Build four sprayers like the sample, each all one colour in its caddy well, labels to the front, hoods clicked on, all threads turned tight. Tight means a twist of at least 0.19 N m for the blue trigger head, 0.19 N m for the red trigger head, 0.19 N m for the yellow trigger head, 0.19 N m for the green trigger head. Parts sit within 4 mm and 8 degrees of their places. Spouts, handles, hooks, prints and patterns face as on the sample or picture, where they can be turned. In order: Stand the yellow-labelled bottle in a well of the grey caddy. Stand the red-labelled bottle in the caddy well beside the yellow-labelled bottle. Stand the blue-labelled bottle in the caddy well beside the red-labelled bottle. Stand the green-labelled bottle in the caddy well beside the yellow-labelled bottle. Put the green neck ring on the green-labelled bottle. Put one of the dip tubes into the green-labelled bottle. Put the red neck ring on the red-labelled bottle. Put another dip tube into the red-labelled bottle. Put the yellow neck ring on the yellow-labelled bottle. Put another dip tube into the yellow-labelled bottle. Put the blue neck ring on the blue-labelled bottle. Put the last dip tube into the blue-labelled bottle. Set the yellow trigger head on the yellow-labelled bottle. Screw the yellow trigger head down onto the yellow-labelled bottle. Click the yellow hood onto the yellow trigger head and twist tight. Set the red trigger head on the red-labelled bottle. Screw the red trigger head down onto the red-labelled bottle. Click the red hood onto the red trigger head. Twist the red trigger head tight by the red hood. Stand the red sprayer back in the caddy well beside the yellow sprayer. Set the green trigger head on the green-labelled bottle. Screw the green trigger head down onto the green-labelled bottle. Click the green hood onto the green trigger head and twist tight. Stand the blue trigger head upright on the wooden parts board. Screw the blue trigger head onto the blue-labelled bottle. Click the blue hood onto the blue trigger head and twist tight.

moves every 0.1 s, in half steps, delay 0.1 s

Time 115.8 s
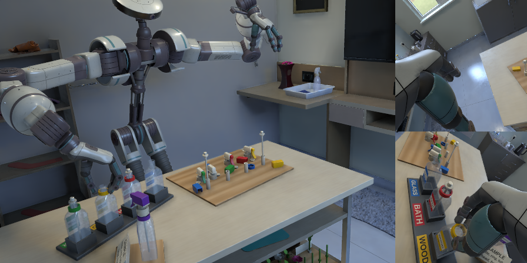C518 R409623510499600501598501521028t521532653i533580654m509580654e317546584 L572546692500600500433500574119t521514652i530370654m506370654e570559803

R500500500
hold
hold
R500500500
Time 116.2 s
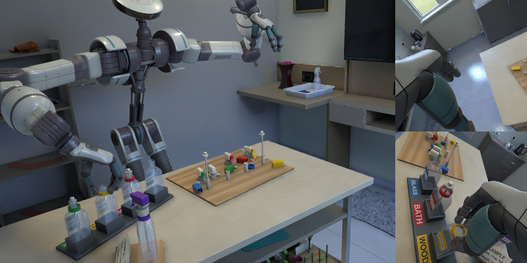C518 R409623510499600500598501521028t521532653i533580654m509580654e317546584 L572546692500600500433500574119t521514652i530370654m506370654e570559803

hold
hold
Rt500504500i500498500m500498500
Rt500501500i500499500m500499500
Rt500499500i500501500m500501500
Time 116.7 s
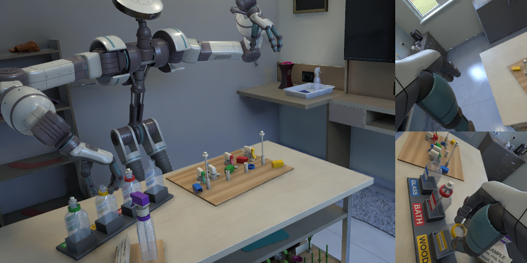C518 R409623510499600500598501521028t521532654i534580655m509580654e317546584 L572546692500600500433500574119t521514652i530370654m506370654e570559803

hold
R500500500500498500500t500499500i500502500m500502500
R500496500
R500476500t500496500i500504500m500504500
R500456500t500495500i500507500m500507500
